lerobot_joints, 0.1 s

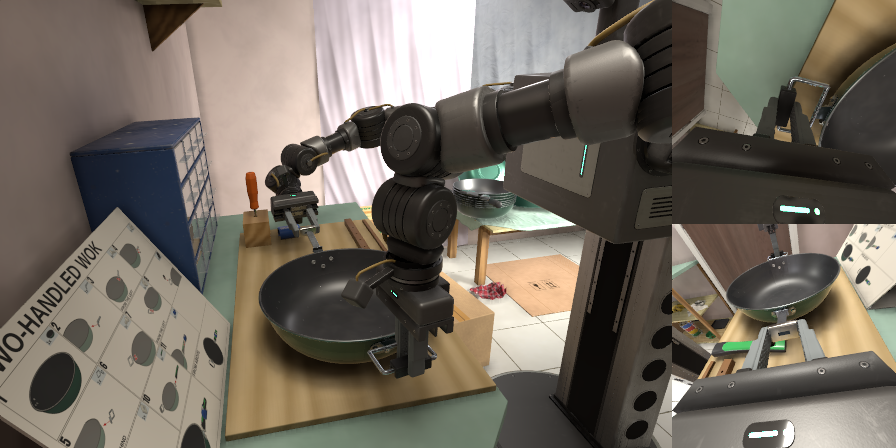R joints 83 34 -100 59 -29 69 -132, 628 -157 119, -17 94 -29, 98 18 0, 38. L joints 114 35 -124 100 -68 16 -18, 541 306 104, 0 0 -100, 18 -98 0, 19. Torso joints 598. Base. Camera 699 729 475, -15 -92 -36, -98 18 -5
{"right_j1.pos": 82.7, "right_j2.pos": 33.6, "right_j3.pos": -100.3, "right_j4.pos": 58.9, "right_j5.pos": -29.4, "right_j6.pos": 68.6, "right_j7.pos": -132.4, "right_grip.pos": 35, "left_j1.pos": 114.3, "left_j2.pos": 35.5, "left_j3.pos": -123.8, "left_j4.pos": 99.6, "left_j5.pos": -68.0, "left_j6.pos": 16.4, "left_j7.pos": -18.0, "left_grip.pos": 17, "t1.pos": 598.5, "forward.pos": 0.0, "left.pos": 0.0, "turn_left.pos": 0.0}

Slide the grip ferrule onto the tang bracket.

{"right_j1.pos": 82.6, "right_j2.pos": 34.6, "right_j3.pos": -100.0, "right_j4.pos": 60.5, "right_j5.pos": -29.5, "right_j6.pos": 67.9, "right_j7.pos": -132.3, "right_grip.pos": 26, "left_j1.pos": 114.2, "left_j2.pos": 35.3, "left_j3.pos": -123.9, "left_j4.pos": 99.6, "left_j5.pos": -67.9, "left_j6.pos": 16.3, "left_j7.pos": -18.1, "left_grip.pos": 0, "t1.pos": 598.4, "forward.pos": 0.0, "left.pos": 0.0, "turn_left.pos": 0.0}
